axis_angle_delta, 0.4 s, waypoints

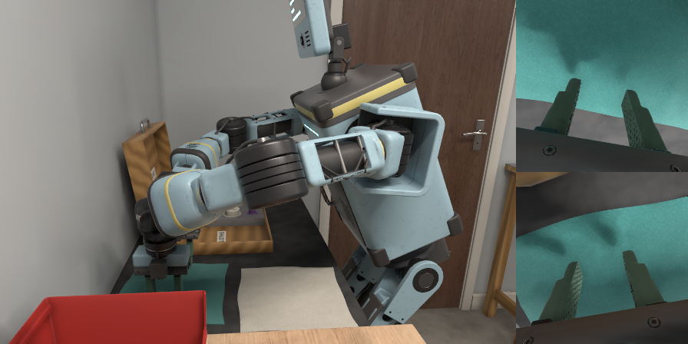R 521 108 837, 1 -1 -100, -100 7 -1, 44. L 530 271 836, -1 0 -100, -100 6 1, 45. Base. Camera 384 982 1332, -8 -96 -28, -100 8 0

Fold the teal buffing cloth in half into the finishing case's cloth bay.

right position: -0.1 0.0 -2.2; rotation: 0.43 -0.72 0.54 0.1
left position: 0.0 0.0 -2.2; rotation: 0.03 -0.99 -0.13 0.2
base: 0.0 0.0 0.0
